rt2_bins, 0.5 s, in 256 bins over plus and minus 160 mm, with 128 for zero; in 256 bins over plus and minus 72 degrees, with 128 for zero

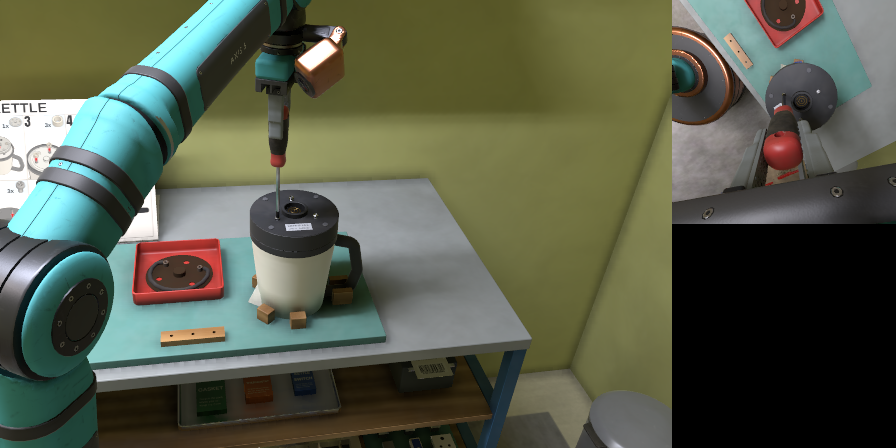R 379 -473 389, 0 -1 -100, 71 -70 1, 31. Base. Camera -412 10 811, 67 -51 -54, -57 -82 7

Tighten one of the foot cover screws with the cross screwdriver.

0 128 127 130 128 128 37 205 128 128 128
